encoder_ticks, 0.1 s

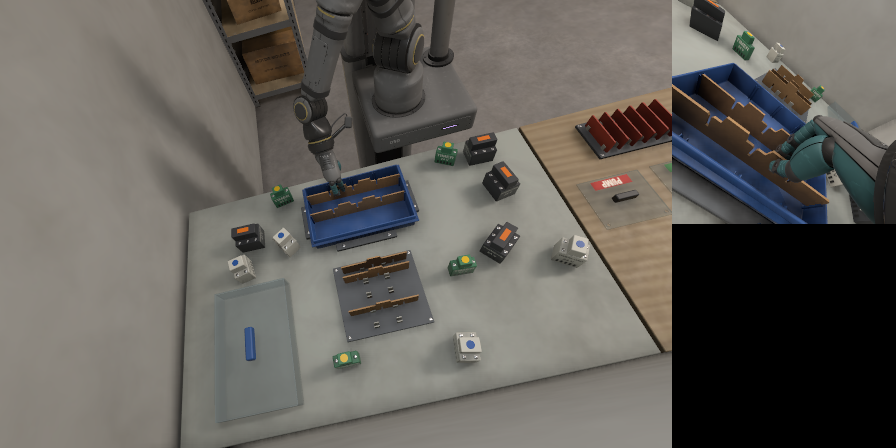R joints 41 14 -25 139 79 41 -126, 285 -222 63, 3 9 -100, 100 -9 2, 0, tips 13 32 104, 18 43 106, 4 45 104. Torso joints 536. Base. Camera 781 -211 773, -48 -5 -87, 19 97 -17
2511,2208,1768,3631,2950,2516,618,0,13,32,104,18,43,106,4,45,104,536,0,0,2048

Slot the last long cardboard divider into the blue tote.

2517,2235,1776,3629,2987,2518,580,0,14,39,102,18,42,105,4,43,103,536,0,0,2048
